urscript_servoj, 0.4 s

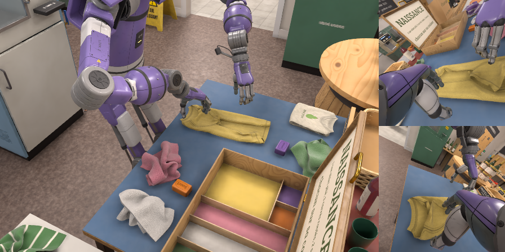R joints 80 61 -100 130 38 -39 29, 329 -95 876, 0 1 -100, 54 84 1, 75, tips 15 7 124, 21 104 125, 4 89 125, -13 89 122. L joints 88 46 -98 109 51 -40 29, 456 67 885, 0 0 -100, -67 75 0, 55, tips 15 -14 125, 21 -82 125, 4 -85 125, -12 -83 122. Torso joints 486. Base. Camera 765 -1006 1699, -33 67 -66, 89 45 0
servoj([1.3965, 1.0617, -1.7494, 2.2769, 0.6547, -0.6786, 0.5047]) # right
rq_move(57) # right
set_thumb([0.015, 0.007, 0.124]) # right
set_index([0.021, 0.104, 0.125]) # right
set_middle([0.004, 0.089, 0.125]) # right
set_ring([-0.013, 0.089, 0.122]) # right
servoj([1.5396, 0.8017, -1.7040, 1.9015, 0.8865, -0.6936, 0.5047]) # left
rq_move(110) # left
set_thumb([0.015, -0.014, 0.125]) # left
set_index([0.021, -0.082, 0.125]) # left
set_middle([0.004, -0.085, 0.125]) # left
set_ring([-0.012, -0.083, 0.122]) # left
set_torso([0.486])
set_base([0.000, 0.000, 0.0000])

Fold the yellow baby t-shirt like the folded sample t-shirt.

servoj([1.2500, 1.0635, -1.6612, 2.3601, 0.4099, -0.8486, 0.8070]) # right
rq_move(83) # right
set_thumb([0.015, 0.013, 0.124]) # right
set_middle([0.004, 0.081, 0.125]) # right
set_ring([-0.012, 0.081, 0.122]) # right
servoj([1.3724, 0.8542, -1.6286, 2.1604, 0.5138, -0.9520, 0.9271]) # left
rq_move(127) # left
set_thumb([0.015, -0.016, 0.125]) # left
set_index([0.021, -0.078, 0.125]) # left
set_middle([0.004, -0.078, 0.125]) # left
set_ring([-0.012, -0.078, 0.122]) # left
